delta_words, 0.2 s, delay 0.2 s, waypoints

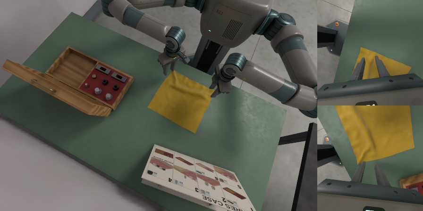R 90 820 495, 0 100 1, -83 1 -55, 37. L 324 821 375, 1 100 0, 4 0 -100, 39. Base. Camera 900, 4 94 33, 100 -4 0

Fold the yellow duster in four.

R left 38 up 29 near 72 tipnear 1 ccw 27 L left 36 up 29 near 71 cw 27 close 3 B500501500
